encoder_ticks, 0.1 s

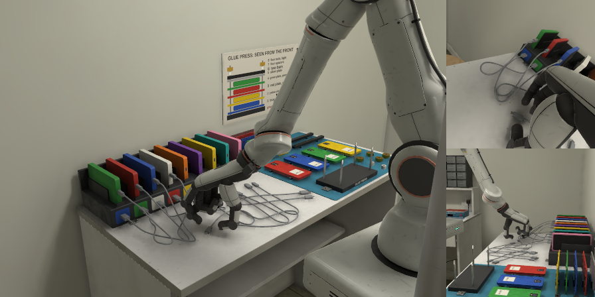R joints -12 17 136 -58 -25 55, 506 198 16, -3 13 -99, 83 55 5, 27, tips 24 33 154, 24 100 156, 8 62 105, -14 57 94, -30 55 85. Torso joints 518. Base. Camera -317 684 572, 79 -51 -34, -55 -84 -2
1916,2244,3599,1390,1762,2677,27,24,33,154,24,100,156,8,62,105,-14,57,94,-30,55,85,518,0,0,2048

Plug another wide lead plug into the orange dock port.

1914,2194,3608,1293,1779,2765,27,24,33,154,23,100,157,8,62,105,-14,57,94,-30,55,85,518,0,0,2048
